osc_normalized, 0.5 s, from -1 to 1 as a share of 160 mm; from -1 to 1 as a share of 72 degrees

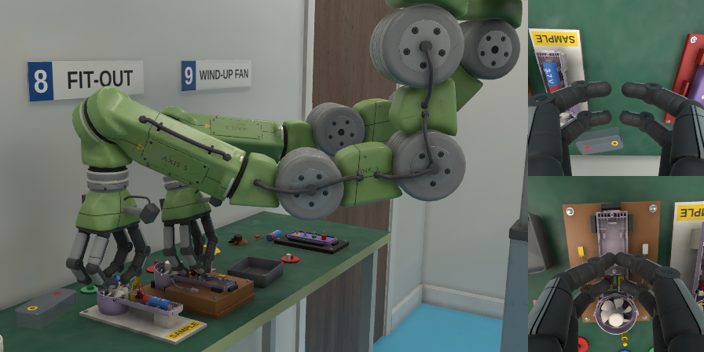R 465 195 862, -23 1 -97, 1 100 1, 0, tips 18 -7 146, 18 6 146, -18 12 146, -18 -16 146. L 448 432 904, 0 0 -100, 1 100 0, 9, tips 18 13 131, 18 -13 131, -18 -12 131, -18 12 131. Base. Camera -231 1123 1255, 50 -84 -19, -86 -51 2

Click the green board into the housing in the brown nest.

[0.014, 0.007, 0.138, 0.000, 0.000, 0.000, 1.00, 0.000, 0.000, 0.000, 0.000, 0.000, 0.000, 0.000, 0.000, 0.000, 0.000, 0.000, 0.000, 0.018, 0.006, -0.015, 0.000, 0.000, 0.000, 0.86, 0.000, 0.000, 0.000, 0.000, 0.000, 0.000, 0.000, 0.000, 0.000, 0.000, 0.000, 0.000, 0.002, 0.001, 0.000]
